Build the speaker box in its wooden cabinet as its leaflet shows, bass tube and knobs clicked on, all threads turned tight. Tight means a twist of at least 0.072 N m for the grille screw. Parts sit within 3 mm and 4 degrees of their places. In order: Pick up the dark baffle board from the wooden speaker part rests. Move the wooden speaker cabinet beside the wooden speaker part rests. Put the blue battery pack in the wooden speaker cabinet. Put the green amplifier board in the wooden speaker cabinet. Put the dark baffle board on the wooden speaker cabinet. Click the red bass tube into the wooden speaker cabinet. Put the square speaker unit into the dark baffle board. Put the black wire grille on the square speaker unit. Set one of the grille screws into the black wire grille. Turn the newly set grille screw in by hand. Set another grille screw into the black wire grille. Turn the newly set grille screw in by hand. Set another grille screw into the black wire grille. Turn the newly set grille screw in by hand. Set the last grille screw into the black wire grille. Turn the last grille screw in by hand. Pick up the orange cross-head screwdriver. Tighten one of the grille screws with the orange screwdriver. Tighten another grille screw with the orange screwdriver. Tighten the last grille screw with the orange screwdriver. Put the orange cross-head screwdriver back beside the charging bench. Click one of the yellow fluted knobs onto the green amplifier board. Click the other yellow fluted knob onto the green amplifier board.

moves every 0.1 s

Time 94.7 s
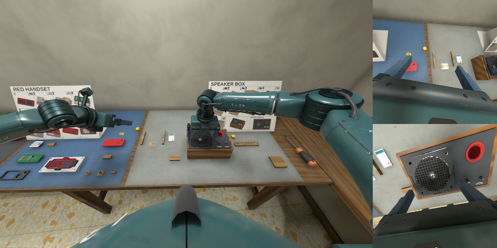C542 R519615347500600500600500502110e582543308 L428590353519571568597499474110e369542258 E500543

hold
hold
hold
R507484501500494500460
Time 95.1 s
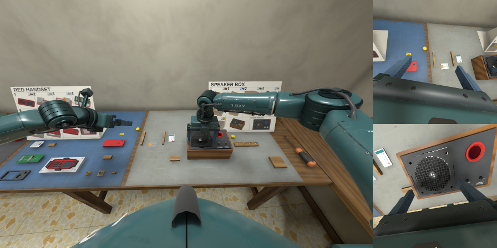C542 R519616347500600500600500503109e582544308 L428591353519571568597499474110e369542258 E500543

R515469503500487500460
R524463506500483501460
R532467507500481500460
R537472508500481500460
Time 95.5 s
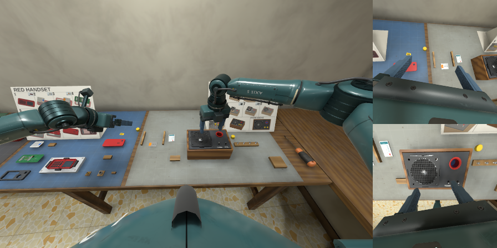C542 R531601350500600500596500528073e590537305 L428591353519571568597499474110e369542258 E500543

R539477508500481500460
R541483508500481500460
R541488508500481500460
R541495509500480500466
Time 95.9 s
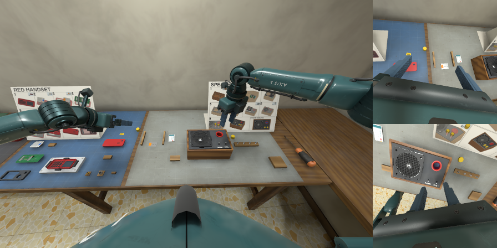C542 R548594353500600500584500554037e600534299 L428591353519571568597499474110e369542258 E500543

R541502509501480500500
R540513508501481500500
R539523508500481500500e513507490
R534536507500483499500
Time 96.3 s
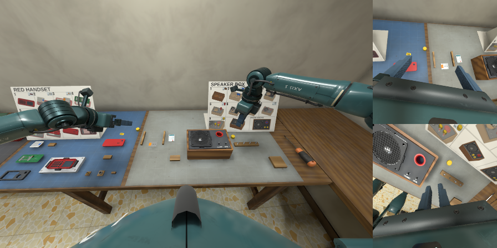C542 R565601357500600500566500576017e607536295 L428590353519571568597499474110e369542258 E500543

R527545506501485500500
R519551504501488500500
R513552503500490500500
R507547501500493499500
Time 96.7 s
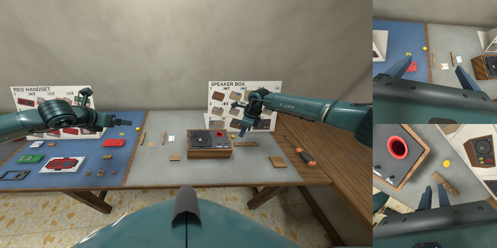C542 R572622358500600499552501586017e607545294 L428590353519571568597499474110e369542258 E500543

R503538500501496499500
R502522500501498500500
hold
hold
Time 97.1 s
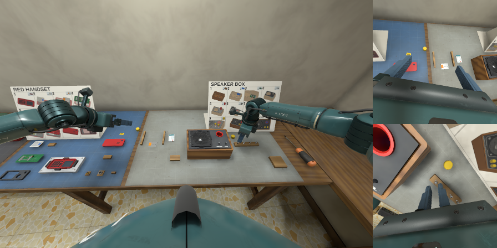C542 R573630358500600500549500587017e606550295 L428590353519571568597499474110e369542258 E500543

R499500500
R500501501
R500507502
R501513503
R501517502
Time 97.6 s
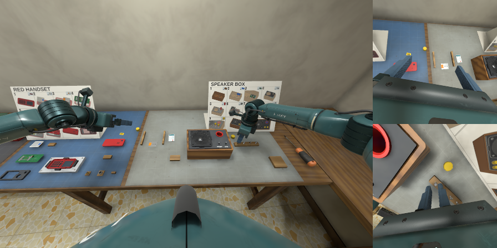C542 R573633359500600500549500587017e605552295 L428590353519571568597499474110e369542258 E500543

R501515501
R500510500
R500503500
hold
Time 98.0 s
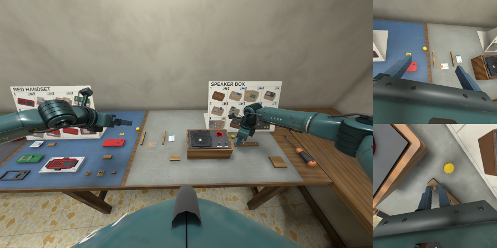C542 R573637359500600500549500587017e603554296 L428590353519571568597499474110e369542258 E500543

hold
R500500500500500500483
hold
hold
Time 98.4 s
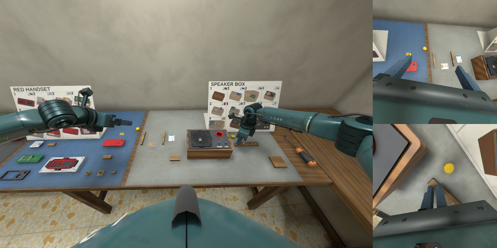C542 R573637359500600500549500587008e603554296 L428590353519571568597499474110e369542258 E500543

hold
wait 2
R500485500
R498469500
R494456500500501500500
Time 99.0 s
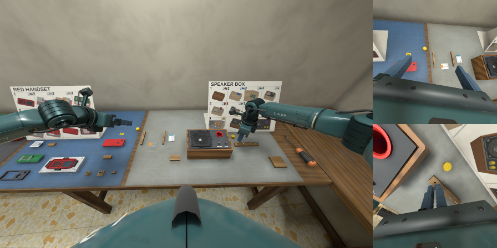C542 R573629359500600500549500587008e605551295 L428590353519571568597499474110e369542258 E500543

R489453499500503500500
R480454499500503500500e500476502
R471458499499503500500
R461466499499504500500
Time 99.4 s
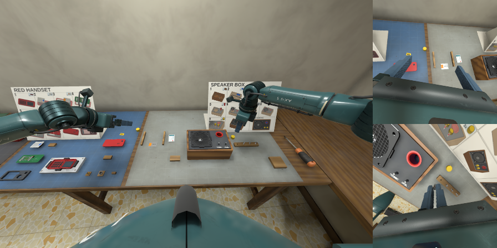C542 R563610359500600500554500584008e605542296 L428591353519571568597499474110e369542258 E500543

R455475498499505500500
R451484498500505500500
R448491498500505500500
R447498497500505500500
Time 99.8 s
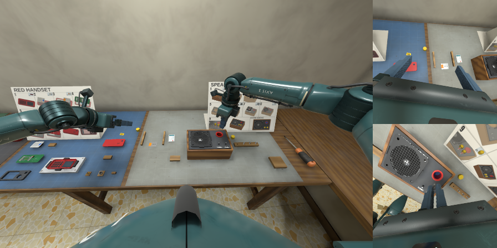C542 R542604358500600500560500580008e595539302 L428591353519571568597499474110e369542258 E500543

R448503498500505500500
R449509498500505500500
R452513498500505500500
R461516498500505500500
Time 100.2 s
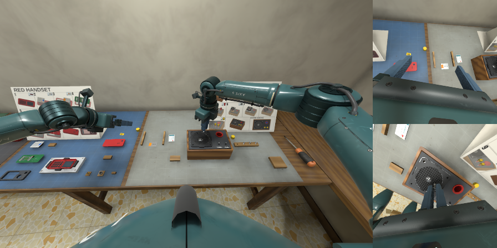C542 R520608357501600500566500575008e580542309 L428591353519571568597499474110e369542258 E500543

R473516499500505500500
R487510499
R496504500
hold
R500500500
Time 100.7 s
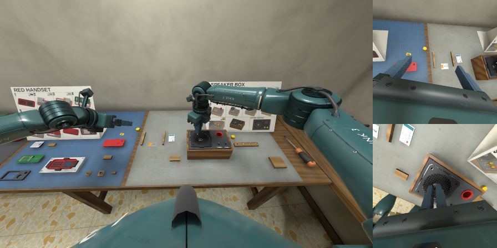C542 R515612357501600500568500573008e574544310 L428591353519571568597499474110e369542258 E500543

R499500501
R493500507
R486501514500500501500
R484501516
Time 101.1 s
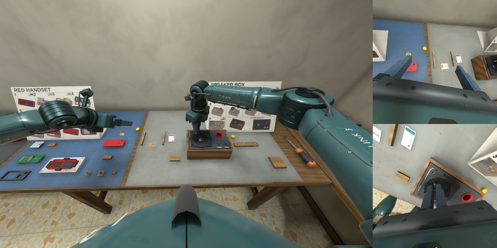C542 R512612360500600500568500573008e569545311 L428591353519571568597499474110e369542258 E500543

R487502514
R492502508
R497503503
R500505501
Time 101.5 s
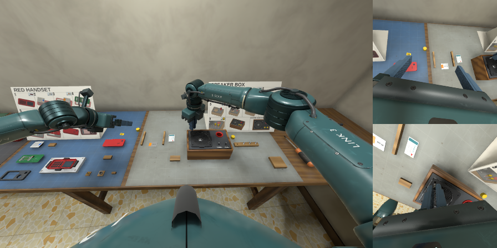C542 R509613363500600500568500573008e563546312 L428591353519571568597499474110e369542258 E500543

R500508500
R500509500
R500509500
hold
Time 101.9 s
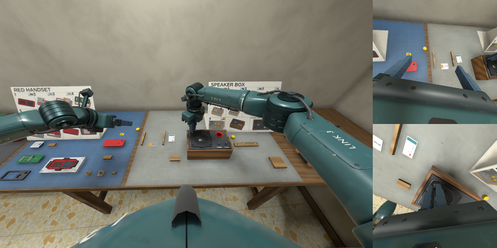C542 R509616363500600500568500573008e562548311 L428591353519571568597499474110e369542258 E500543

hold
hold
R501502500
R502503500
hold
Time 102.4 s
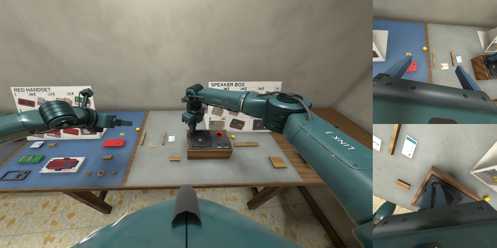C542 R509618363499600500568500573008e563548311 L428591353519571568597499474110e369542258 E500543

R501501500
hold
hold
R500506500
R500511501
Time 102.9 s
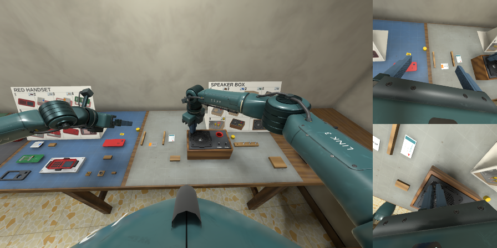C542 R509619364499600500568501573008e562549311 L428591353519571568597499474110e369542258 E500543

R500509501
hold
hold
R500504501500523500500
